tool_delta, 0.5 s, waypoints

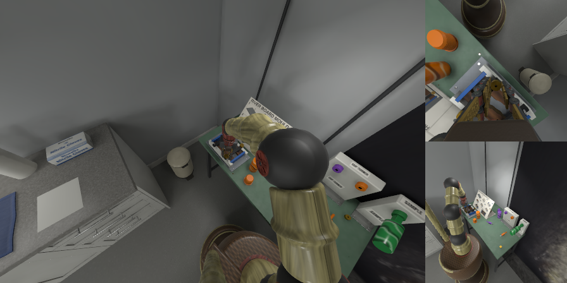R 86 784 416, 0 100 0, -100 0 9, 25. Base. Camera 877, 0 83 55, 100 0 0

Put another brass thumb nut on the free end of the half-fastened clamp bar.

R500500503500500600476 B500500501
